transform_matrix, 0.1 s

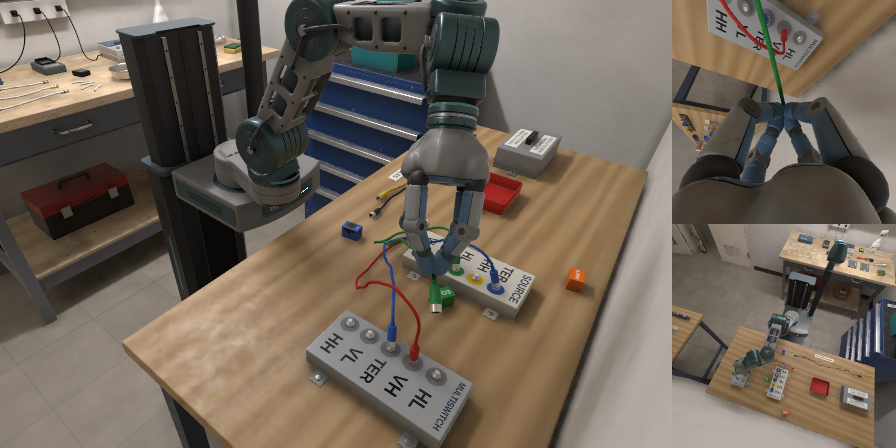R 667 -205 241, 25 -46 -85, 91 -19 37, 0, tips 0 -11 157, 11 0 157, 0 8 159, -8 0 159. Base. Camera 817 -604 583, -49 64 -58, 78 62 2
matrix: 0.332 0.909 0.251 0.667 0.866 -0.188 -0.464 -0.205 -0.375 0.371 -0.850 0.241; gripper: 0.000; thumb: 0.000 -0.011 0.157; index: 0.011 0.000 0.157; middle: 0.000 0.008 0.159; ring: -0.008 0.000 0.159
base: 0.000 0.000 0.000

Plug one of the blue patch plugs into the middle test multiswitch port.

matrix: 0.332 0.909 0.251 0.667 0.865 -0.188 -0.465 -0.205 -0.375 0.371 -0.849 0.241; thumb: 0.000 0.009 0.145; index: -0.018 0.000 0.137; middle: 0.000 -0.022 0.136; ring: 0.023 0.000 0.136
